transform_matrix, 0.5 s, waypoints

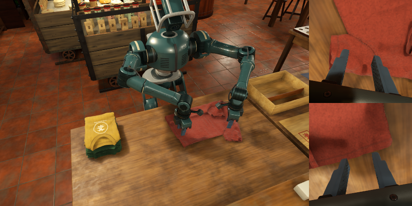R 517 -113 875, -3 0 -100, 100 -1 -3, 38. L 559 155 876, 0 0 -100, -85 52 0, 38. Base. Camera 1102 -439 1691, -70 22 -68, 31 95 -2
right matrix: 0.009 0.999 -0.035 0.517 1.000 -0.009 0.000 -0.113 0.000 -0.035 -0.999 0.875; gripper: 0.038
left matrix: -0.523 -0.853 0.004 0.559 -0.853 0.523 0.004 0.155 -0.006 -0.001 -1.000 0.876; gripper: 0.038
base: 0.000 0.000 0.000

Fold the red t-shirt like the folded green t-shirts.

right matrix: 0.010 0.999 -0.035 0.568 1.000 -0.010 0.000 -0.104 0.000 -0.035 -0.999 0.861
left matrix: -0.507 -0.862 -0.001 0.622 -0.862 0.507 -0.006 0.167 0.006 -0.002 -1.000 0.861
